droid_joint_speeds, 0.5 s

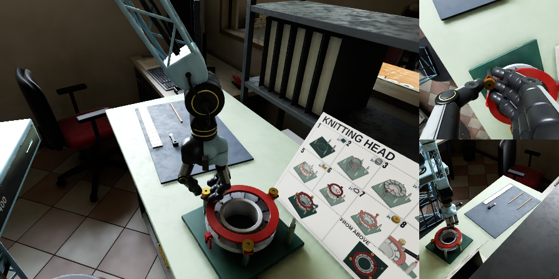R joints -3 30 -7 121 8 28 3, 607 -29 122, 1 0 -100, 97 -23 1, 19, tips 0 -21 176, 30 15 177, 0 21 179, -30 14 177. Torso joints 580. Base. Camera 476 -516 632, 23 79 -57, 96 -28 0

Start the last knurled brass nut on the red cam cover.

[-0.45, 0.07, -0.53, -0.01, 0.50, 0.08, 1.57, 0.97, 0.000, 0.000, 0.000, 0.000, 0.000, 0.000, 0.000, -0.004, -0.001, 0.000, 0.000, 0.000, 0.000, 0.000, 0.000, 0.000]
